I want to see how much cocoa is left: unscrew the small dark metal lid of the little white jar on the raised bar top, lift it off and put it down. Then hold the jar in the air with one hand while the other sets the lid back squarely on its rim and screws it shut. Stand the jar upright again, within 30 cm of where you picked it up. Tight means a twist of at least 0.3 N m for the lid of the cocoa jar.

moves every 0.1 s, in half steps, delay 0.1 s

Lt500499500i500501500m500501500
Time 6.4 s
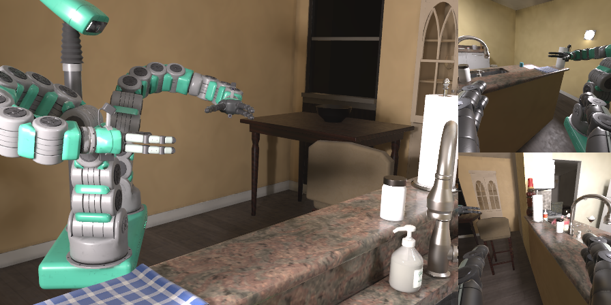C513 R459562544588507548548499412126t500425646i512574647m488574647e360537557 L501562679497507400400494502126t500575645i512426647m488426647e445539766

R507500499501502504500t500506500i500494500m500494500 L508504490t500494500i500506500m500506500
R516498499502504509500t500512500i500489500m500489500 L518508478500498500500t500488500i500512500m500512500
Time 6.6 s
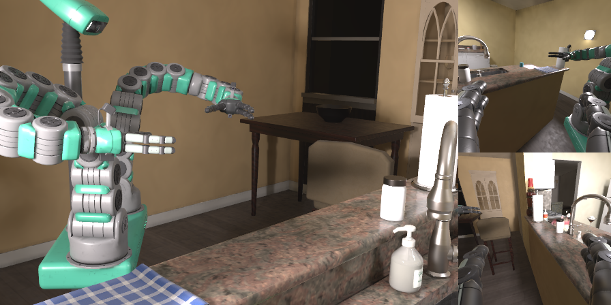C513 R459562544588507548548499412126t500425646i512573647m488573647e360537557 L501562679498507400400494502126t500574646i512427647m488427647e445539766

R530496500506508516500t500511500i500489500m500489500 L532514461500494500500t500489500i500511500m500511500
R542496502509512522500t500509499i500490499m500490499 L544520444500492497500t500490500i500511500m500511500
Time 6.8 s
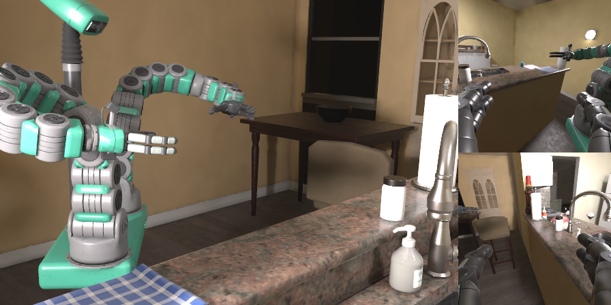C513 R462562544588510546546502411114t500434646i512565647m488565647e361535557 L504563676499507400400494501114t500566646i512435647m488435647e447540765

R552496504511516527500t500507500i500489500m500489500 L553524433500490497500t500493500i500504500m500504500
R557494500513520529500t500506500i500489500m500489500 L560526427501488499500t500495500i500504500m500504500
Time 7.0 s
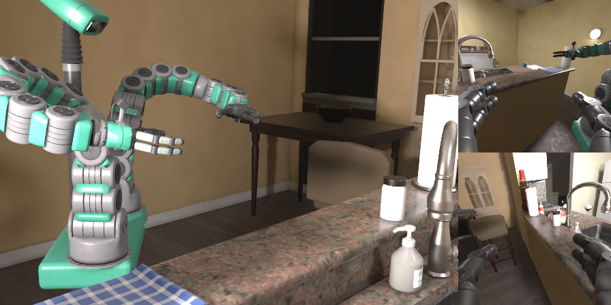C513 R467561544589517543542509409103t500439646i512559647m488559647e366531560 L510565670501507400400495498102t500561646i512441647m488441647e451541762

R559492500513522529500t500506500i500495500m500495500 L562528422501486499500t500501500
R559492503513522529500t500506500i500496500m500496500 L562528420499484499500t500491502i500512501m500512501
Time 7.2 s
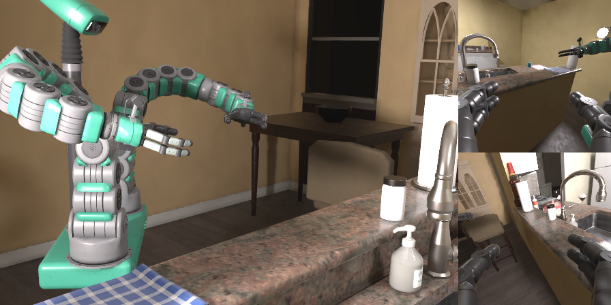C513 R473561544589525537533518407092t500443646i512552647m488552647e372524564 L516568662505508400400495495098t500558646i512442647m488442647e457543758

R559496500513524529500t500507500i500496500m500496500 L562528420499480499500t500500499i500502500m500502500
R561494502511524527500t500501500i500495500m500495500 L562528422500480497500t500494500i500504500m500504500e539516451
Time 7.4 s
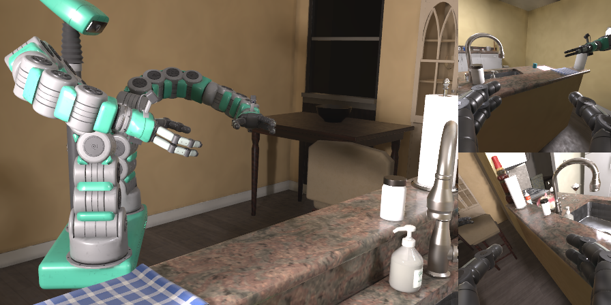C513 R479560544589534531523525406087t500446646i512551647m488551647e379518568 L523571653510507401401495490090t500555647i512448647m488448647e463545753

R561492502510526526500t500512500i500486499m500486499 L562528422500478497500t500483499i500512500m500512500e538512447
R559494500511528525500t500501500i500499500m500499500 L564528421501476499500t500501499i500497499m500497499e537516442
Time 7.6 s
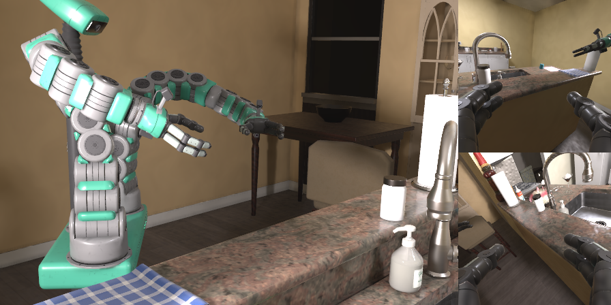C513 R486560544587542525513531406082t500448646i512548647m488548647e387512573 L530574645516507402401496483088t500553646i512448647m488448647e468547748

R559494500511528525500t500507500i500496500m500496500 L564528421501474499500e534520442
R561494502510528523500t500497499i500506500m500506500 L563526424500470497500e531524439
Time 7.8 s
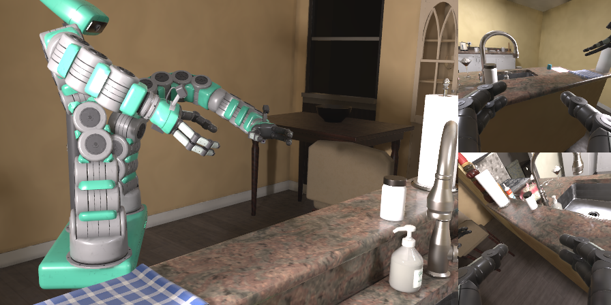C513 R492560544585549519500536407073t500453646i512543647m488543647e396508579 L537578636524507403403497476080t500549646i512451647m488451647e473549742

R561494502510530523500 L563526424500468497500e529530439
R561494502510530520500 L562526422500468497500t500502500i500499500m500499500e526542436
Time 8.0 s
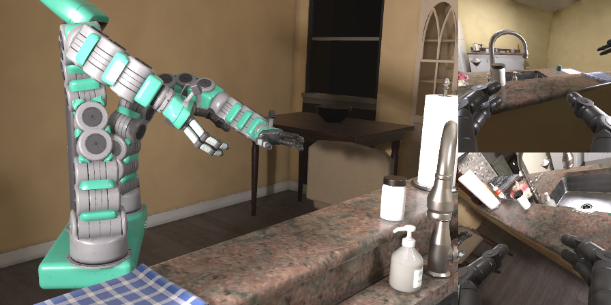C513 R499559544582556512487539409075t500453646i512545647m488545647e406504585 L544580628534506406406498466092t500555645i512446646m488446646e477551735

R554496500508528517500t500499500 L553524431501470499500e521552443
R541496501506522513500 L541520447500474500500e512548454
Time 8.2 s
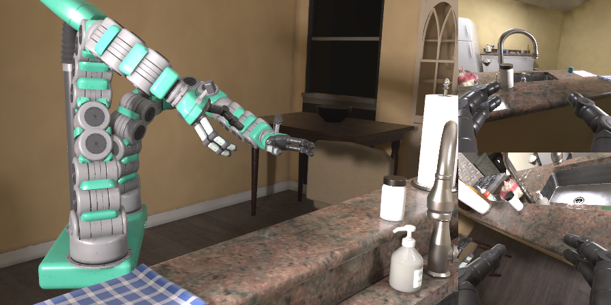C513 R505559544578562506474541412079t500451645i512547646m488547646e416503591 L551583620543506410410498457094t500556645i512445646m488445646e480555728

R534496502504518510500 L535516458500478500500e511532455
R533498500504516510500 L533514459501478499500e511522452
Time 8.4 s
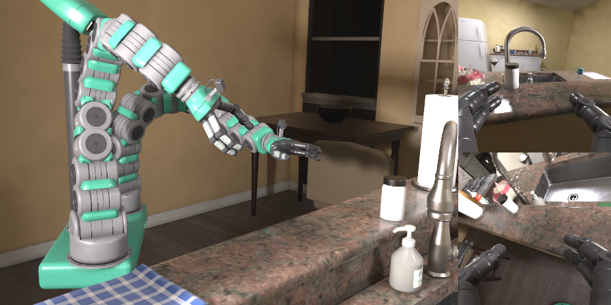C513 R509558543575566501466541415080t500451645i512548646m488548646e424502596 L555586615550506414414498450094t500556645i512445646m488445646e482559722

R533498500505516509500 L535512461500478497500e511516447
R533496500504518507500 L536514462500480500500e513504440
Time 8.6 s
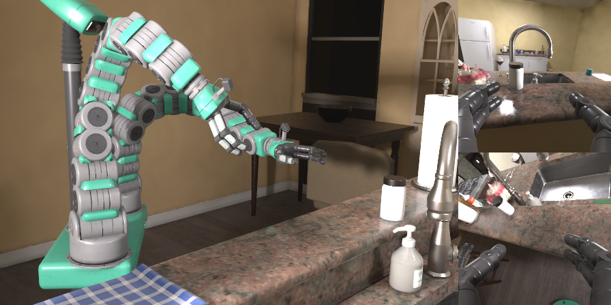C513 R513558543572569498459540418080t500451645i512548646m488548646e429503599 L559587610556506418417499444094t500556645i512445646m488445646e484561717

R532496503502518509500 L540512464500480500500e515480427
R534498502504518510500 L543514461499478499500e514468412
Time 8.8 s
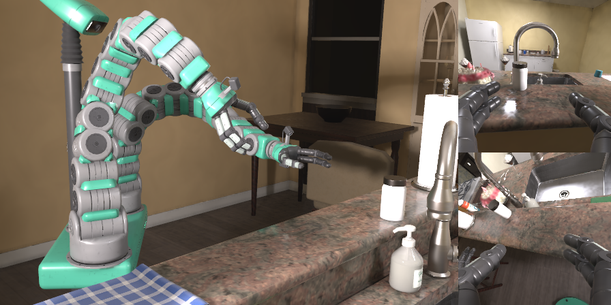C513 R516558543570571494452540422080t500451645i512548646m488548646e434504602 L562589606561506421421499438094t500556645i512445646m488445646e485562711

R541498501505522512500 L552520450500470497500e514474385
R551494500505528512500 L564524442500466497500
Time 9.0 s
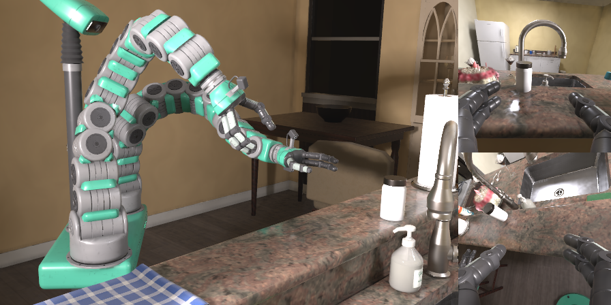C513 R520558544566575490445539426080t500451645i512548646m488548646e440505605 L567591601567506426426499432094t500556645i512445646m488445646e487559702

R557494500505530512500 L568528441501472499500
R554496500504528510500 L565522444499480499500
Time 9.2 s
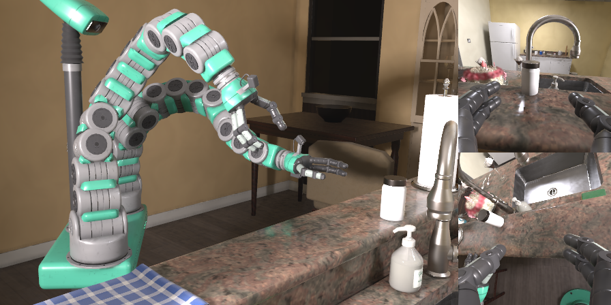C513 R526557543560578484435537434080t500451645i512548646m488548646e448507607 L575594595575506434434500425094t500556645i512445646m488445646e489557688

R541498501502522509500 L553516457499488499500
R528498501503516506500 L533512471
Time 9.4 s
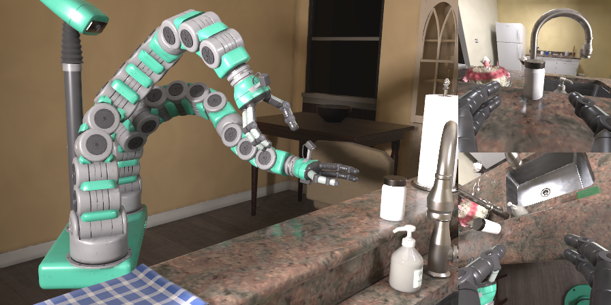C513 R531557544555581479427534441080t500451645i512548646m488548646e455510609 L581596589578506438438500422094t500556645i512445646m488445646e491559676

R514500498 L521504487
hold
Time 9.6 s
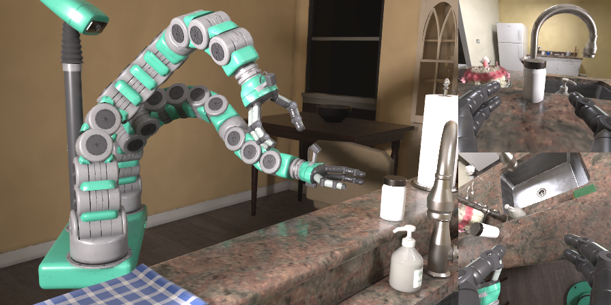C513 R533557544552582477423533445080t500451645i512548646m488548646e459511610 L584597587579505439439500421094t500556645i512445646m488445646e493560671

R500500500
L501498501500498500500
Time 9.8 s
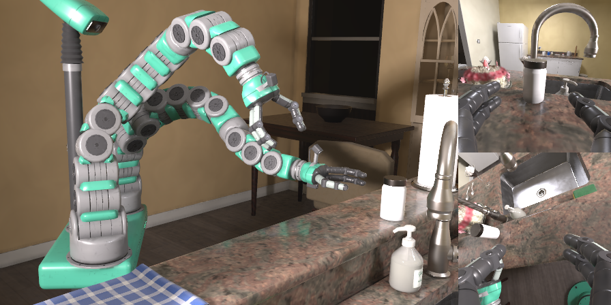C513 R534557543552582477423533445080t500451645i512548646m488548646e460511609 L585597587579505439439500421094t500556645i512445646m488445646e493561669

L500500500
hold
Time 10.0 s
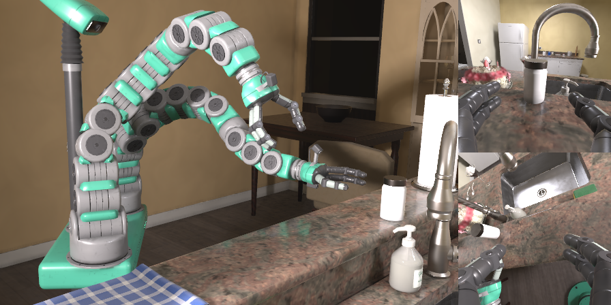C513 R534557544552582477423534445080t500451645i512548646m488548646e459511609 L585597587580505440440500420094t500556645i512445646m488445646e493561669

R500500500500502500500 L501502499t500496500i500503500m500503500
R500500500507516496500 L513504491t500494500i500505500m500505500
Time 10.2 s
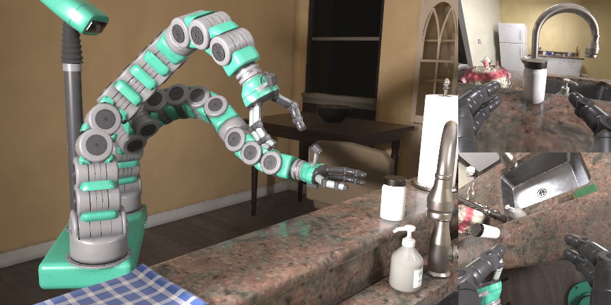C513 R534557544552582477423534445080t500451645i512548646m488548646e459511609 L585597587580505440440500420094t500556645i512445646m488445646e493561669

R500500500519530491500 L527508479i500505500m500505500e508524476
R501500499523536490500 L543512467i500505500m500505500e511538455
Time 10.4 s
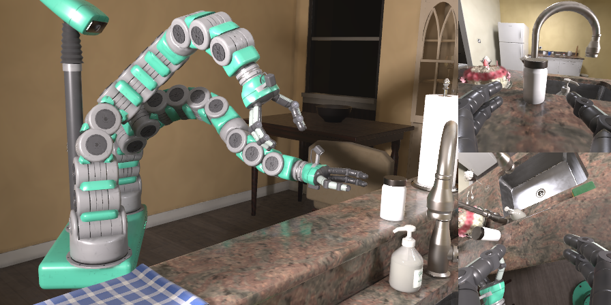C513 R534557544552582476420537453080t500451645i512548646m488548646e460511610 L587598585579506439439500420087t500552645i512448646m488448646e493561668

R500500497523534490500 L557514459i500505500m500505500e515542433
R500500500516524494500 L566516454t500499500i500505500m500505500e519542416
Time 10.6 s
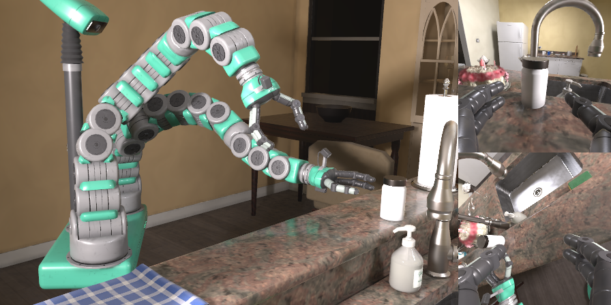C513 R534557543552582476416544468080t500451645i512548646m488548646e460512610 L592599581579505439439500421083t500551645i512451646m488451646e494565663

L569508451t500498500i500505500m500505500
L557506456t500496500i500505500m500505500
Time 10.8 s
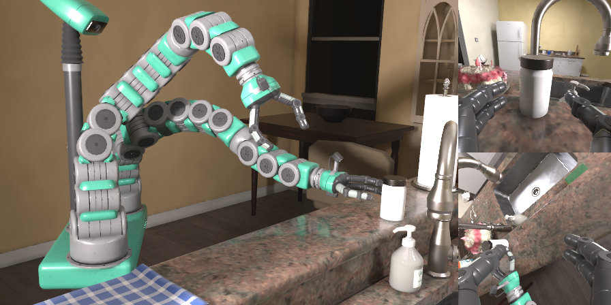C513 R534557544552582476415547476080t500451645i512548646m488548646e461512610 L599601576579506439439500421079t500550645i512454646m488454646e497569655

L540502467t500496500i500505500m500505500
L524496481t500496500i500505500m500505500e504524469
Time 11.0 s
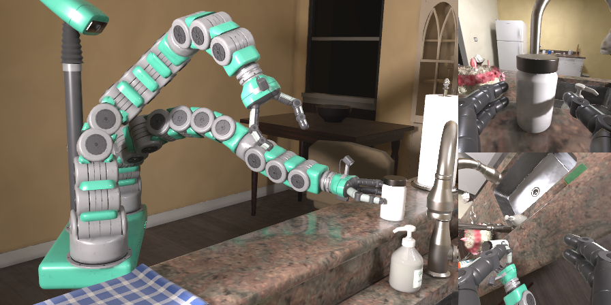C513 R534557543552582476415547476080t500451645i512548646m488548646e461512610 L605602572579506439439500421074t500548645i512457646m488457646e500573647

L509498492t500497500i500505500m500505500
Lt500497500i500505500m500505500
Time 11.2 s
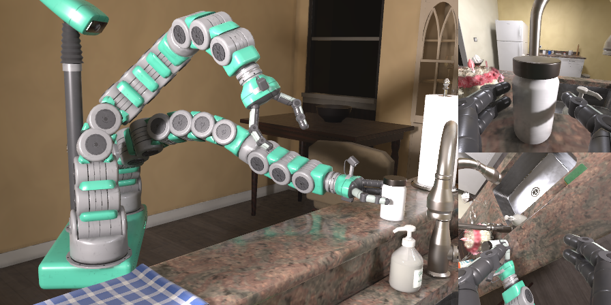C513 R534557543552582476415547476080t500451645i512548646m488548646e461512610 L607602570579506439439500421069t500546645i512460646m488460646e501575644

R500500500 L499496499t500495500i500505500m500505500
Lt500495500i500505500m500505500
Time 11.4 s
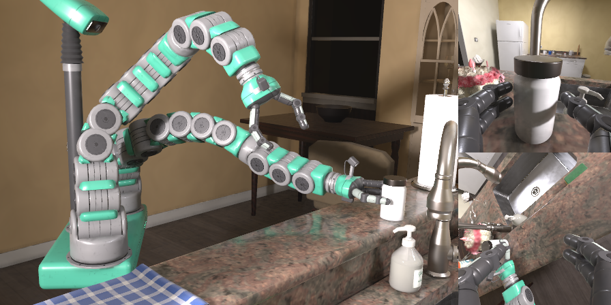C513 R534557544552582476415547476080t500451645i512548646m488548646e461512610 L607602570580506440440500420065t500544645i512462646m488462646e501576643

Lt500495500i500505500m500505500
Lt500495500i500500501m500505500
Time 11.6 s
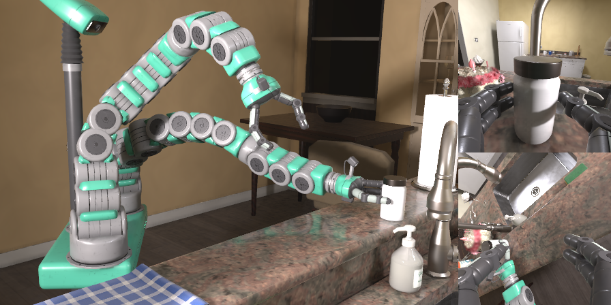C513 R534557544552582476415547476080t500451645i512548646m488548646e461512610 L607602570580505440440500420059t500541645i512465646m488465646e501576643

Lt500498500i500501500m500501500
Lt500486498i500511498m500510498
Lt500473493i500521495m500520495
Lt500467490i500526493m500526493
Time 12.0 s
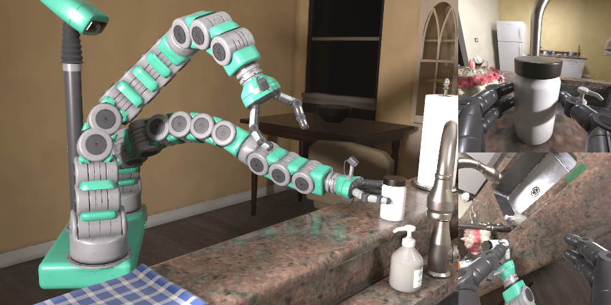C513 R534557544552582476415547476080t500451645i512548646m488548646e461512610 L607602570580505440440500420056t500539645i512466647m488466647e500576643

Li500525493
Lt500467489i500527492m500528492
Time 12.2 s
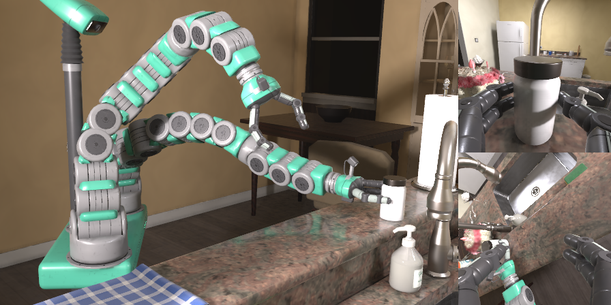C513 R534557544552582476415547476080t500451645i512548646m488548646e461512610 L607602570580505440440500420053t500537645i512466646m488467646e500576643

L500486500
L497470500
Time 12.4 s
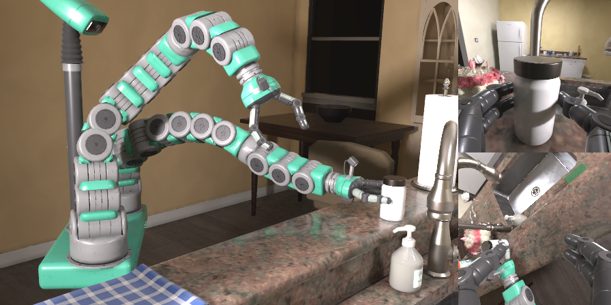C513 R534557544552582476415547476080t500451645i512548646m488548646e461512610 L607602570580505440440500420053t500537645i512466646m488467646e500576643

L482454498499502499500
L461444492500506497500
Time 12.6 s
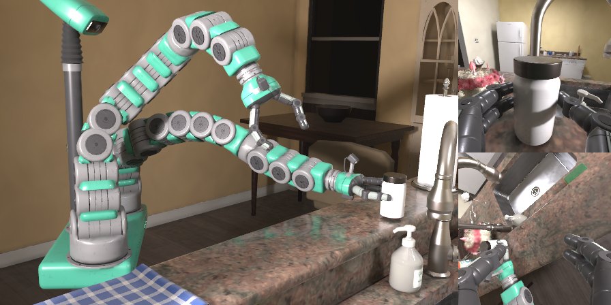C513 R534557544552582476415547476080t500451645i512548646m488548646e461512610 L606599570580505440440500420053t500537645i512466646m488467646e500574643

L437450490499508496500
L416464484499510496500
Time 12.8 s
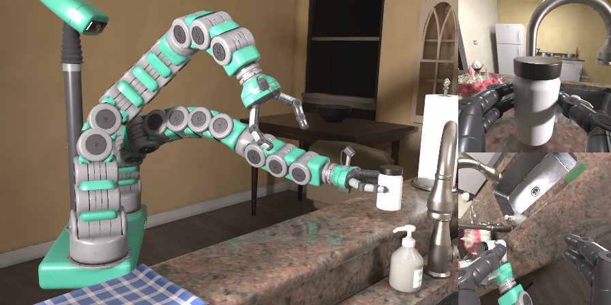C513 R534557543552582476415547476080t500451645i512548646m488548646e461512610 L603593569579504438438501421052t500536645i512467646m488467646e498570645

R510504508503500503500 L405486481500512494500
R522510518505500509500 L401492479499514493500e469490549
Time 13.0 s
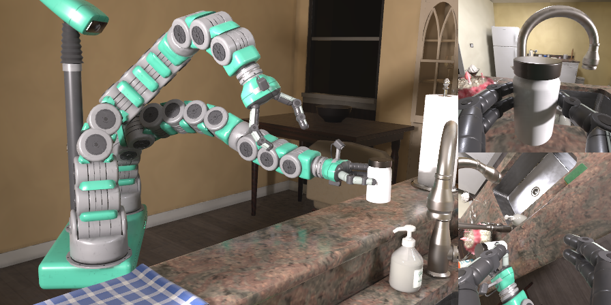C513 R534557543552582477415547476080t500451645i512548646m488548646e461512610 L594589568577502436436501423052t500536645i512467646m488467646e493567649

R540516529509500516500 L401500479497514494500e481486547
R553520538513498521500 L406502480500512494500e488484540
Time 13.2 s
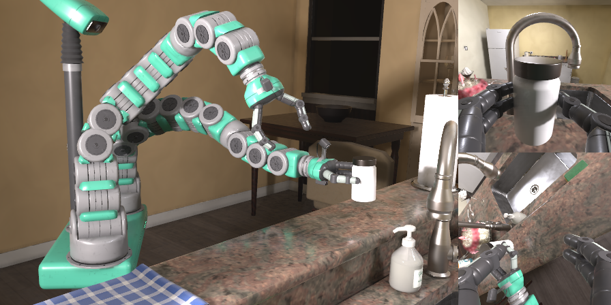C513 R536558546549584478413544477080t500451645i512548646m488548646e463513609 L583588566574500433433503426052t500536645i512467646m488467646e489566655

R555520540514498522500 L419500484500512494500
R548518535513498518500 L435502488499510496500
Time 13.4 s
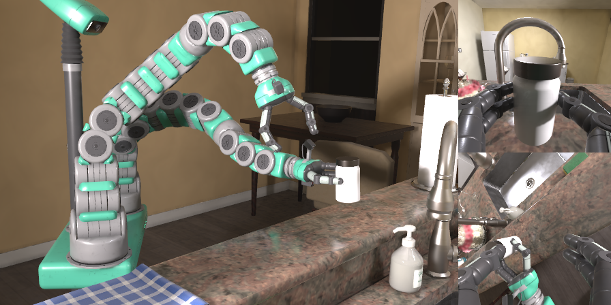C513 R541560550542589482410538479080t500451645i512548646m488548646e468513605 L573588564571498430430504428052t500536645i512467646m488467646e487564659

R541516530512496513500 L448498490499510496500
R540514529511496512500 L451500490
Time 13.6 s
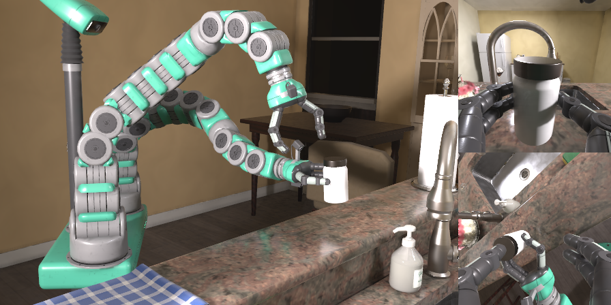C513 R546562554534593485407531480080t500451645i512548646m488548646e472513599 L566588563569497428428505431052t500536645i512467646m488467646e486564661

R530512524509498510500 L462500494500506497500
R523510517510498508500 L472502493500506497500
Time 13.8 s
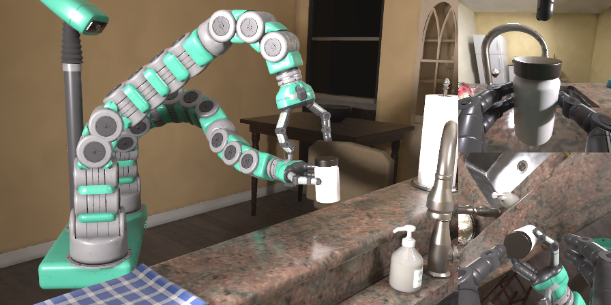C513 R550564557529595489406527480080t500451645i512548646m488548646e475514592 L561588562568496426427505432052t500536645i512467646m488467646e485563663

R518506514507498505500 L478502493
R512504508506498503500 L486502496
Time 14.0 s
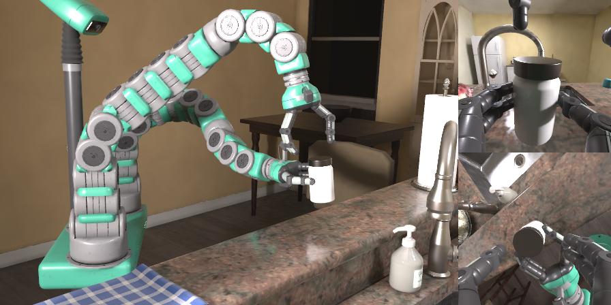C513 R552565559526596491405524480080t500451645i512548646m488548646e477515585 L558588561566495425426506434052t500536645i512467646m488467646e485563664

L496500501500502500500
hold
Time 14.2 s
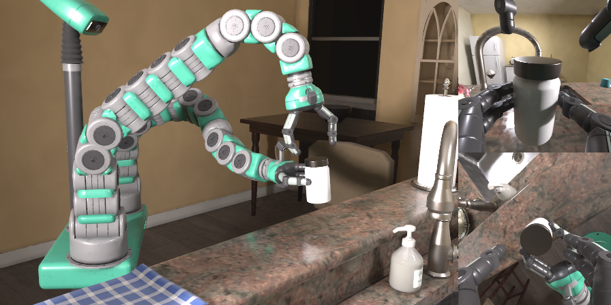C513 R554566560524597492405522480080t500451645i512548646m488548646e478516580 L556588560566495425425506434052t500536645i512467646m488467646e484563664

hold
R501508499501500504500t500503500i500497500m500497500
